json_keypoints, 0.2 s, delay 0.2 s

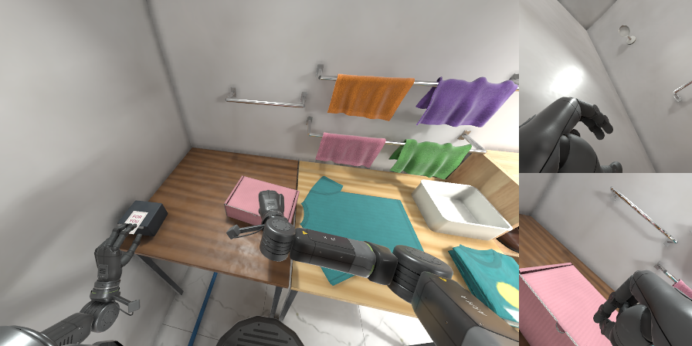R 453 50 914, 43 8 -90, 88 16 44, 0, tips 10 46 122, 21 49 125, 6 44 69, -10 41 61, -22 40 55. L 320 464 877, 99 1 -13, -12 -8 -99, 37, tips 15 -21 124, 24 -73 125, 6 -73 125, -10 -40 66, -21 -39 59. Base. Head 8 42. Camera 81 14 1427, 72 10 -68, 14 -99 0
{"right": {"points": [400.9, 40.3, 1022.0, 444.1, 48.3, 909.9, 461.8, 51.6, 918.7], "thumb": [10.0, 45.8, 121.5], "index": [21.1, 49.0, 125.2], "middle": [6.3, 43.8, 68.6], "ring": [-10.1, 41.0, 60.6], "little": [-21.5, 40.1, 54.8]}, "left": {"points": [200.6, 463.4, 892.1, 316.1, 462.2, 848.6, 323.2, 466.7, 905.4], "thumb": [14.8, -20.9, 124.1], "index": [23.8, -73.3, 125.1], "middle": [6.2, -73.3, 125.1], "ring": [-10.0, -40.2, 66.1], "little": [-21.0, -38.9, 59.4]}, "base": [0.0, 0.0, 0.000], "head": [0.140, 0.735]}

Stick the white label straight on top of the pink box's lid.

{"right": {"points": [400.7, 40.3, 1021.8, 444.0, 48.3, 909.8, 461.6, 51.6, 918.6], "thumb": [12.0, 46.3, 121.6], "index": [20.9, 48.5, 125.2], "middle": [6.3, 43.8, 69.0], "ring": [-10.2, 41.0, 60.6], "little": [-20.6, 40.2, 55.4]}, "left": {"points": [154.4, 496.0, 870.8, 269.5, 511.4, 829.2, 275.6, 513.0, 886.0], "thumb": [14.8, -21.1, 124.0], "index": [23.3, -73.3, 125.1], "middle": [6.2, -72.8, 125.0], "ring": [-10.4, -40.5, 65.7], "little": [-21.4, -38.8, 59.4]}, "base": [0.1, 0.0, 0.000]}
